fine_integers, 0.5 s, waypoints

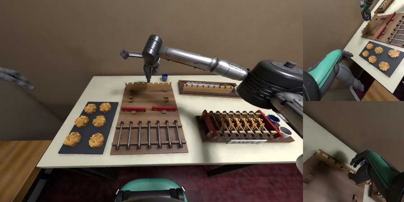R 609 -2 94, 0 0 -100, 100 0 0, 24, tips 15 28 124, 24 66 126, 7 66 125, -10 40 66, -22 39 59. L 346 394 220, 0 0 -100, -90 43 0, 96, tips 15 12 123, 21 -106 124, 4 -106 125, -13 -107 122, -28 -104 102. Base. Camera 144 -3 423, 67 -2 -74, -3 -100 0
60876,-248,9438,22234,22161,12,2365,1499,2767,12430,2377,6634,12555,658,6630,12516,-963,4036,6629,-2154,3908,5891,34633,39436,22029,16702,-26576,62,9600,1511,1200,12309,2107,-10567,12423,400,-10621,12529,-1251,-10690,12154,-2811,-10439,10221,0,0,0

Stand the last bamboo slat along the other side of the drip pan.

60945,-76,5352,22229,22171,45,2371,1503,2714,12429,2374,6640,12554,657,6685,12518,-967,4027,6558,-2128,3911,5869,34625,39437,22031,16703,-26575,68,9600,1511,1199,12309,2107,-10566,12423,400,-10620,12530,-1251,-10690,12154,-2811,-10439,10221,1,-2,1
